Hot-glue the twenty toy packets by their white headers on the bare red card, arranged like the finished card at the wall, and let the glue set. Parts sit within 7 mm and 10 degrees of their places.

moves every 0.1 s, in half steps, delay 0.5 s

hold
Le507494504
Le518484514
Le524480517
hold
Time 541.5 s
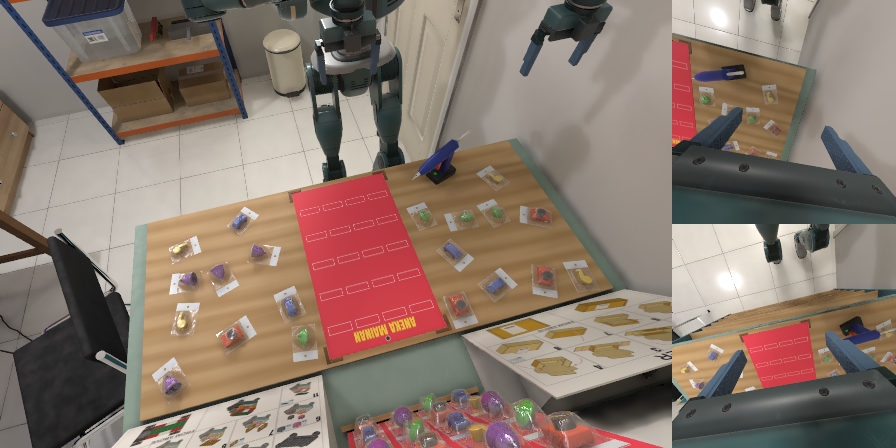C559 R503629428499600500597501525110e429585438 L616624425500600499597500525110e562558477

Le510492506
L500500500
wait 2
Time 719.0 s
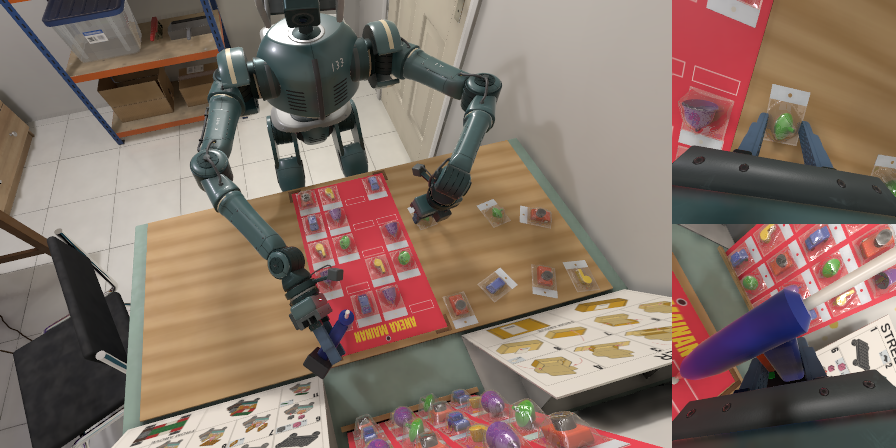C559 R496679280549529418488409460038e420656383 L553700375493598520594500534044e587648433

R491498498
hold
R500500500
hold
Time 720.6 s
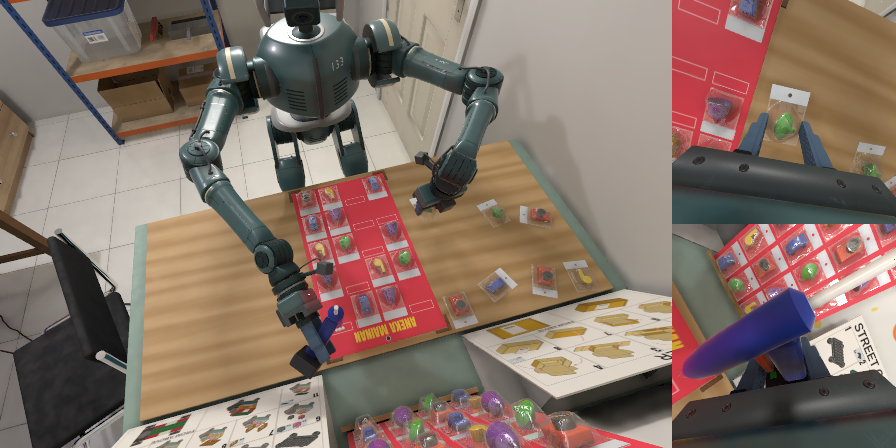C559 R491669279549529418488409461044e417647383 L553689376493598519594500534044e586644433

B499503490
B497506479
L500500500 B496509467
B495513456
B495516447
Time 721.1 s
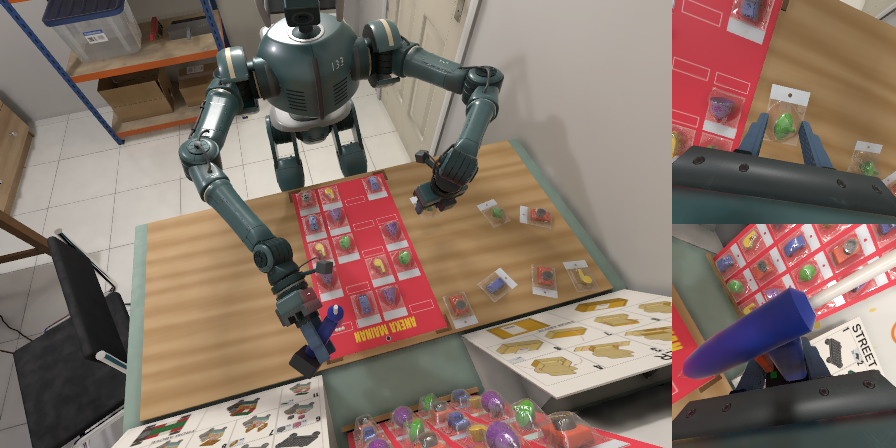C559 R491668279549529418488409460044e417646383 L553688375493598520594500534044e586643433

B494518438
B493520432
B492521427
B492522424
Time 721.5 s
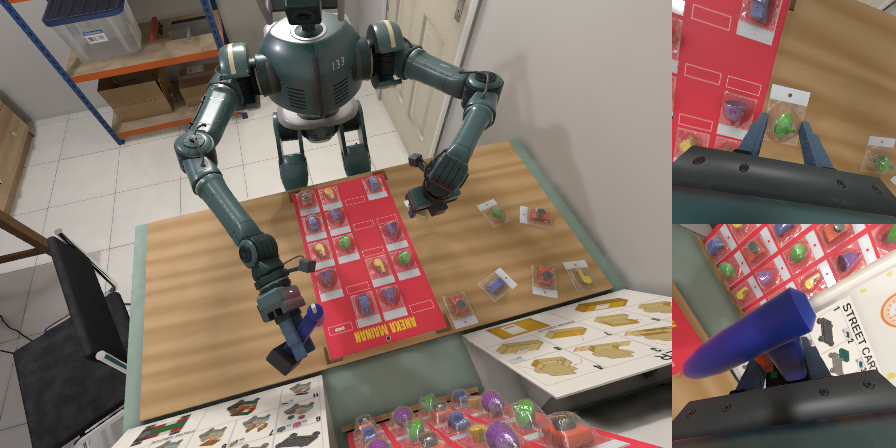C559 R478668280543529415484409461044e413646388 L547688372495598520596500527044e585643428

B493523421
B493523422
B493522424
B493521428
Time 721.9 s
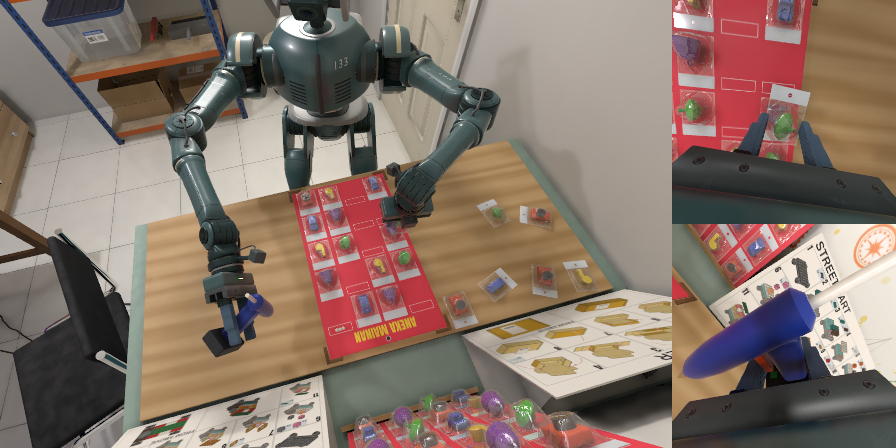C559 R446668288526529408477409465044e403646405 L531688364499598521600500508044e579643413

B493520433
B493518439
B494515448
B496512457
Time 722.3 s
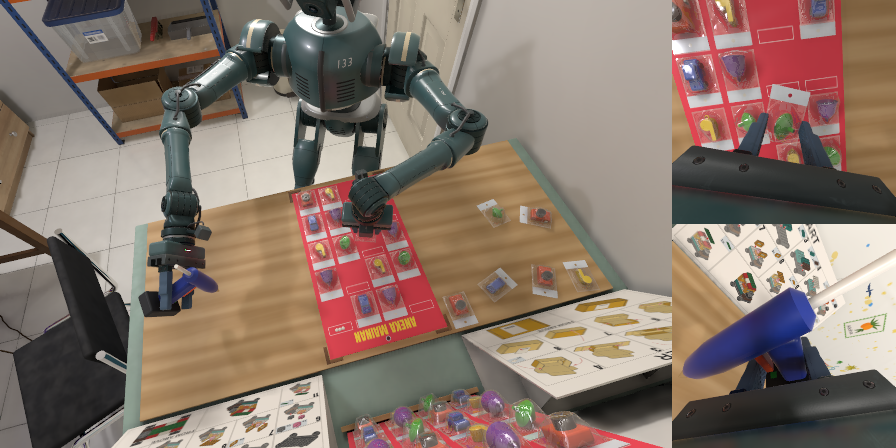C559 R409668305504529404470409471044e395646429 L510688359504598521599500484044e568643396

B497509468
B498506479
B499503491
hold
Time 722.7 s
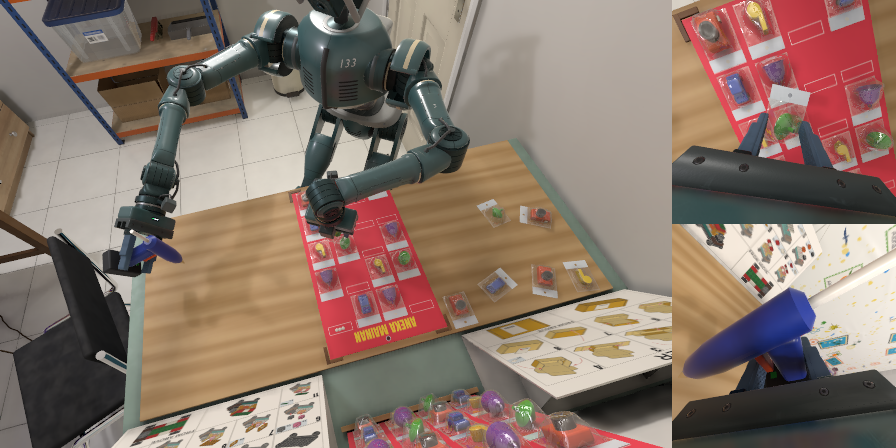C559 R382668326485529406465409478044e393646451 L492688359508598519594500465044e555643383

hold
hold
hold
L498500500500494500500
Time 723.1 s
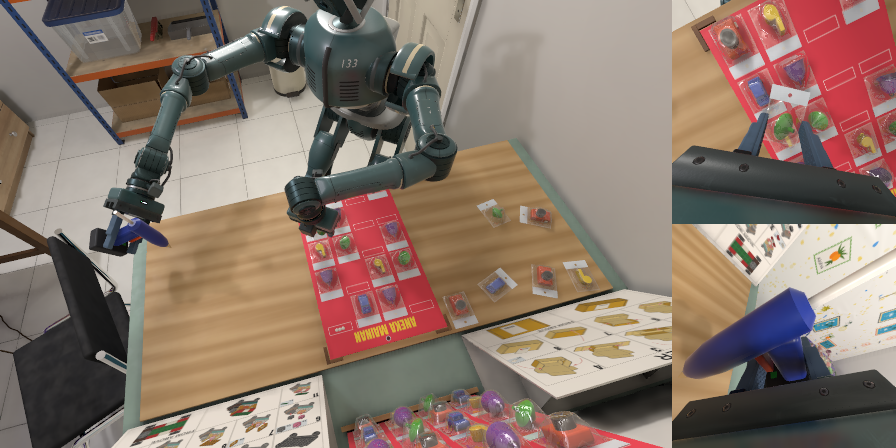C559 R372668336477529407463409481044e393646462 L484688360509598519590500457044e548643377

L496500499500486500500
L489500496500466500500
L482500494500444500500
L474500487500424498500
L469500481500410498500
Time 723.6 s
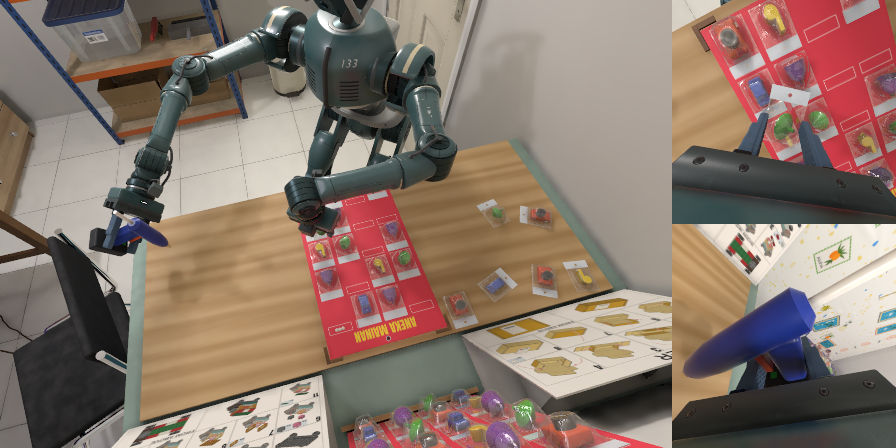C559 R372668336477529407463409481044e394646462 L484688360509598519590500457044e548643377

L469500472500402500500
L469500464500400500500
L474500457500400498500e494492501
L477500454500400498500e494488501
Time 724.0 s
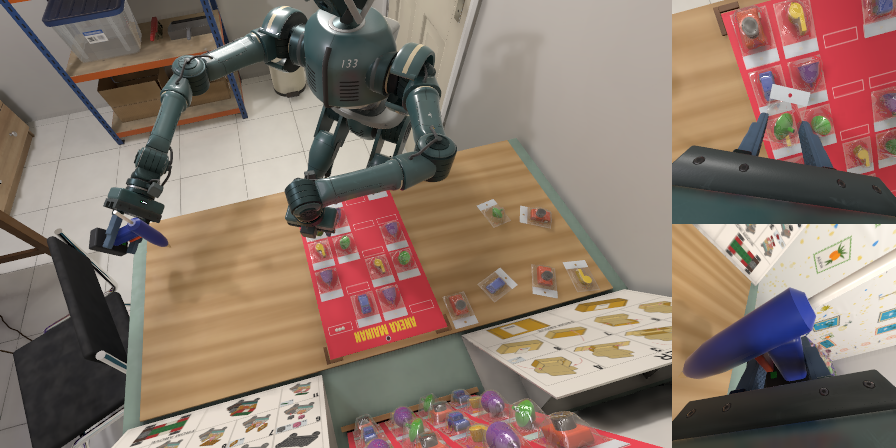C559 R372668336477529407463409481044e394646462 L481688359504598520598500481044e548643377

L482498449498400500500
L489500443498400500500
L497500441500400498500
L502500440500400498500
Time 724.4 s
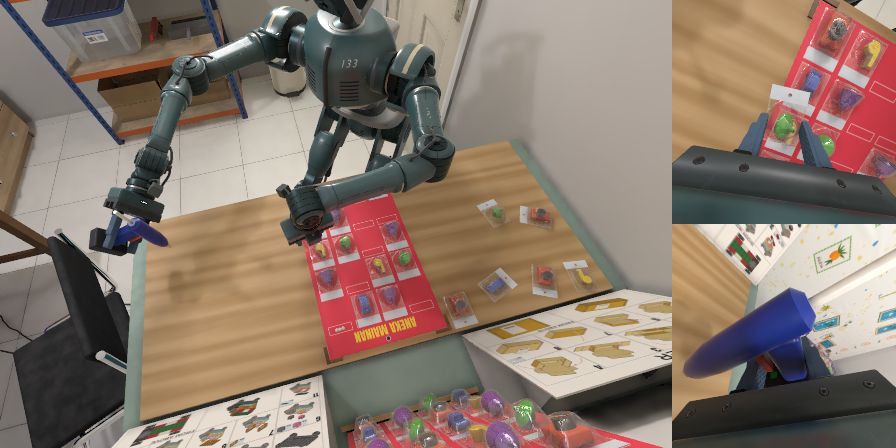C559 R372668336477529407463409481044e394646462 L475688354490598518587500549044e547644377

L511500440500400498500
L516500443500400500500
L524500445498400500500
L531500448498400499500
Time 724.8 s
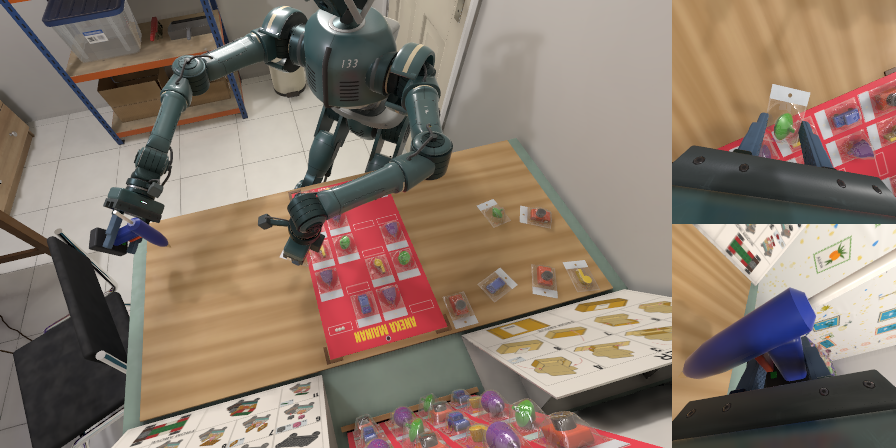C559 R372668336477529407463409481044e394646462 L471688343480598506530500595044e545642377

L535500455500400498500
L538498460500400498500
L540498468500404498500
L540500476498410500500e486488501
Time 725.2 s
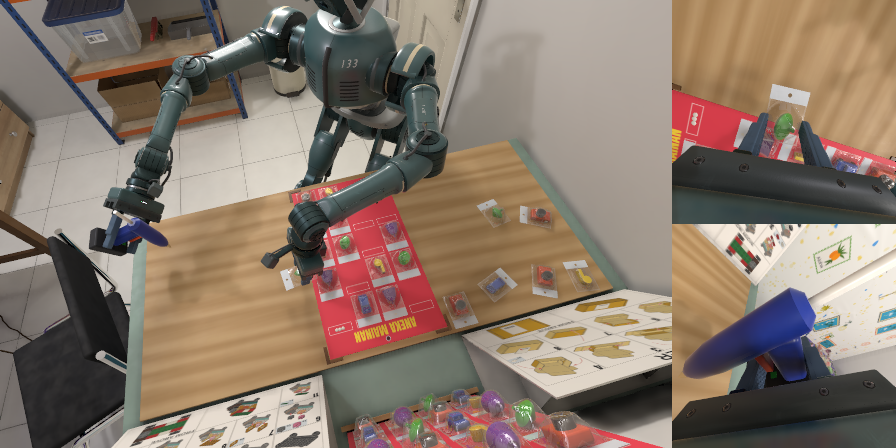C559 R372668336477529407463409481044e394646462 L472688330481598492457499590044e543641378

L531500485498430500500
L522498491500452500500
L512500497500474498500
L504500499500490498500
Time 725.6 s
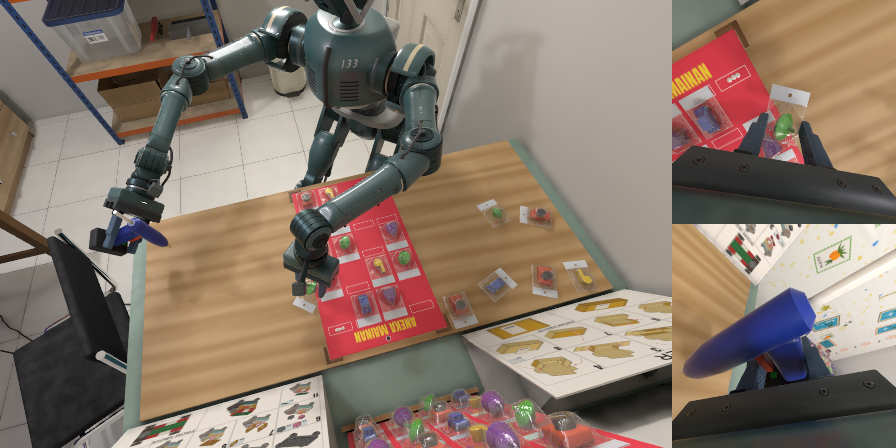C559 R372668336477529407463409481044e394646462 L479688319493598481407500536044e540639378

L500500500500498500500
hold
hold
hold
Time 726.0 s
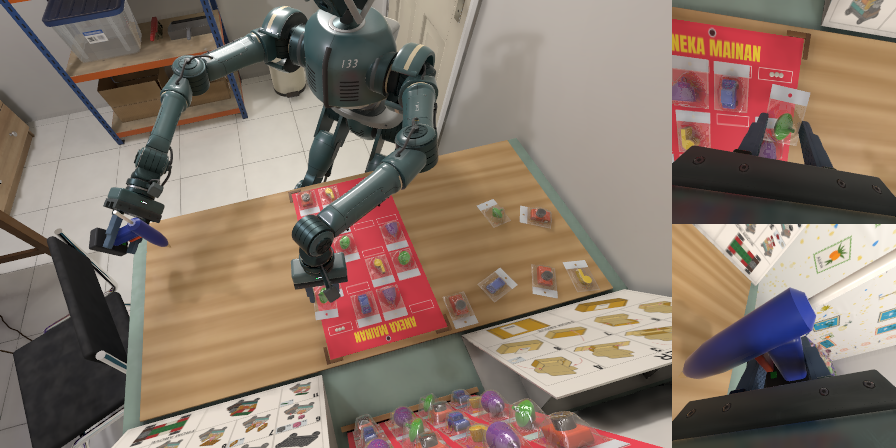C559 R372668336477529407463409481044e394646462 L486688315503598479401500484044e538638379

hold
L505500497
L512502489500498500500
L522514480500496500500
L527526475
L522538480500498500500
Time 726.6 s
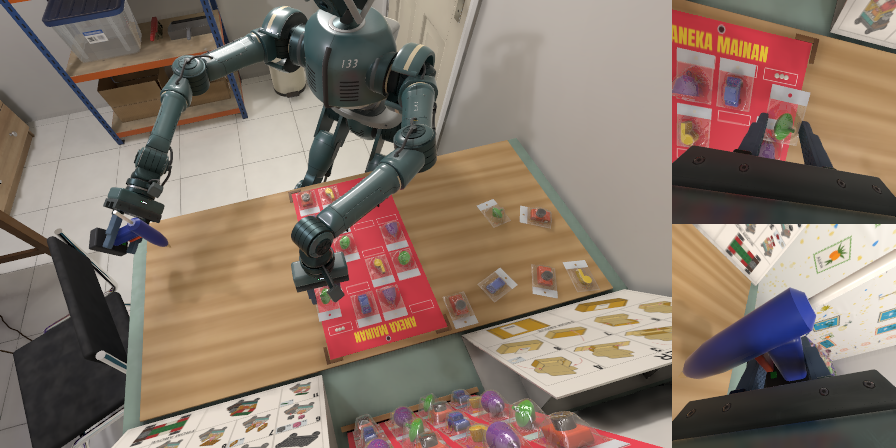C559 R372668336477529407463409481044e394646462 L487688315504598479402500479044e538638379

L510542489
L503538497
L502528500
L502516501
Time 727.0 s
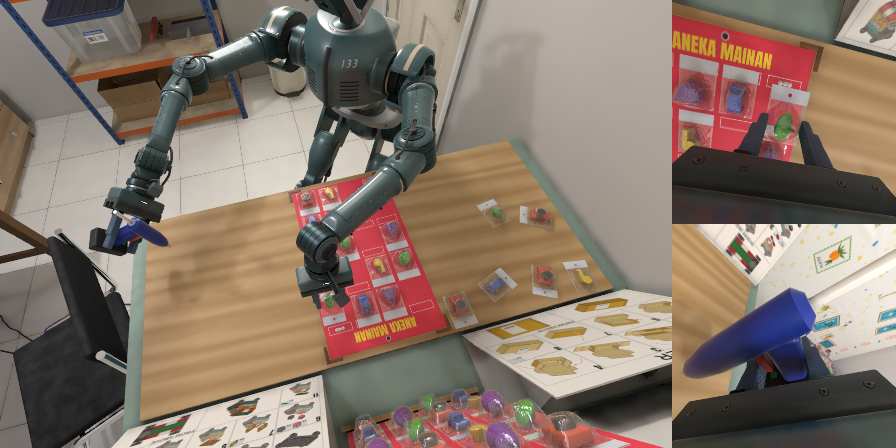C559 R372668336477529407463409481044e394646462 L490690312505598480403500478044e538639379

L502506500
hold
L500504500500500500512
hold
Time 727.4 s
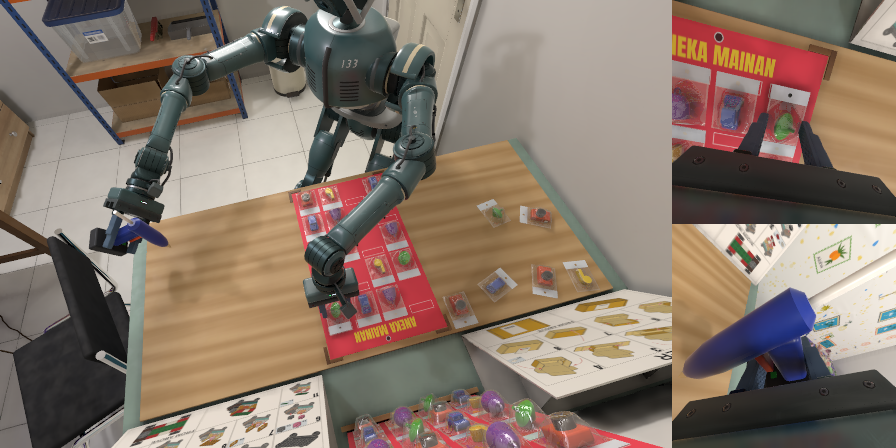C559 R372668336477529407463409481044e394646462 L492698310505598480403500477044e538643378

hold
hold
hold
hold
R504498499 L500490500
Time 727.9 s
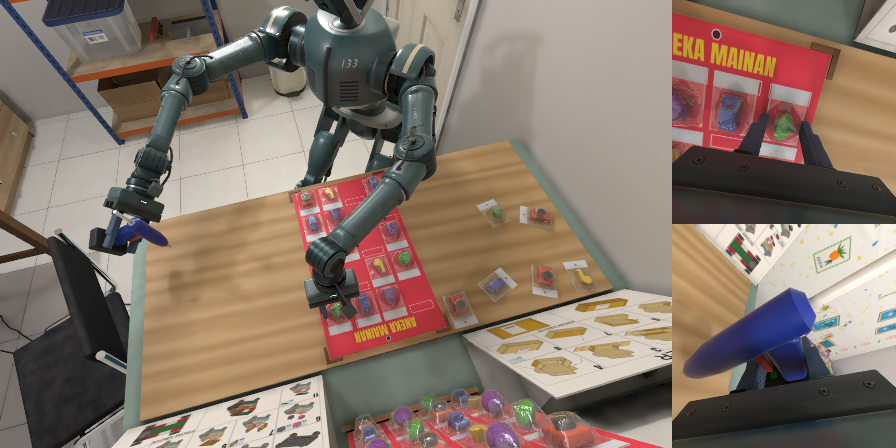C559 R372668336477529407463409481044e394646462 L492699310505598480403500477046e539644378

R512498499500498500500 L500478500
R531498499500494500500 L500456500
R547498499500492500500 L502444501500498500500
R566498499500488500500 L516452509502490501500
R578500500500486500500 L537472518507480503497
R584500499500486500500 L569488531513464503500
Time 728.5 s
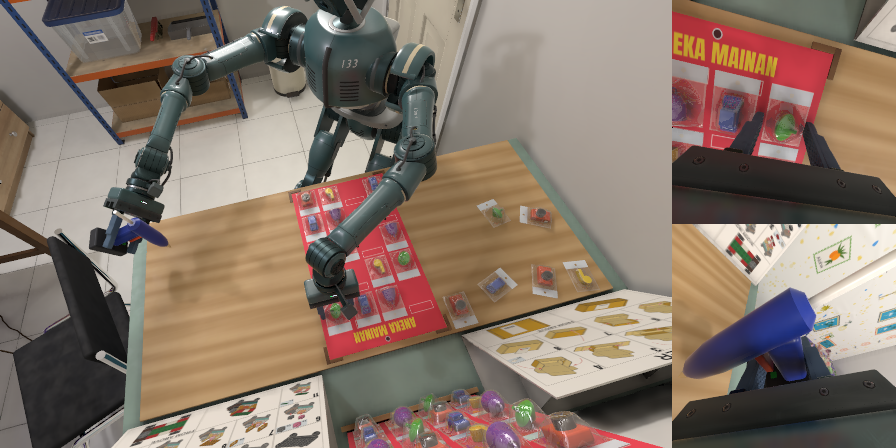C559 R372668336477529407463409481044e394646462 L492699310505598480403500477056e539644378

R586500500500486500500 L592496544518448506497
R586498500500484500500 L604498552519436512500
R584498501500484500500 L605500556520430514497
R585498503500486500500e506498492 L598500549518428516500
